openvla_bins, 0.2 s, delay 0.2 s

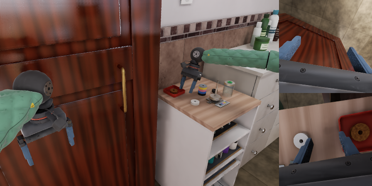R 277 -24 1174, -28 93 22, -65 -36 67, 61. L -262 171 589, 1 88 47, -76 31 -57, 110. Base. Camera 596, -1 -88 -47

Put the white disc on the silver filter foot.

138 139 119 128 120 125 141 128 128 128 128 128 128 255 128 128 128
